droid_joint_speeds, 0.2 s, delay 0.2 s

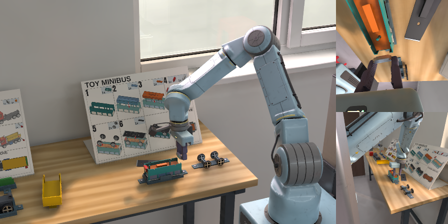R joints -77 -49 -125 113 -65 60 143, 255 -412 75, 0 9 -100, 0 -100 -9, 35. Torso joints 502. Camera 876 1131 1016, -32 -85 -43, -94 35 0

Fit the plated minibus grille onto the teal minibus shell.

[-0.02, -0.03, -0.03, 0.00, -0.03, -0.03, 0.03, 0.60, 0.000]
